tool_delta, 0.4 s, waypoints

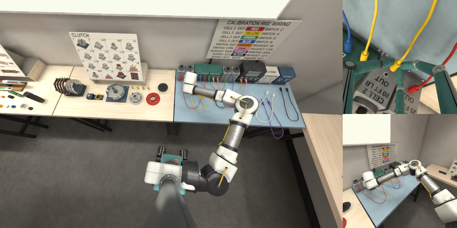R 149 869 646, 9 85 53, -99 10 0, 6, tips 0 -18 198, 2 4 198, -5 4 198. Base. Camera 916, 0 93 36, 100 0 0

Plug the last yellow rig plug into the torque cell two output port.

R495500503503499505523t500523492i474482485m529482484 B500500500
